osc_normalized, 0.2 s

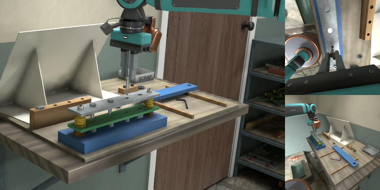R 386 439 183, 0 0 -100, 87 50 0, 17. Base. Camera -734 896 493, 87 -39 -29, -39 -92 7

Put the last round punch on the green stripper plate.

[0.008, -0.003, -0.095, 0.009, 0.010, 0.003, 1.00, 0.000, 0.000, 0.000]
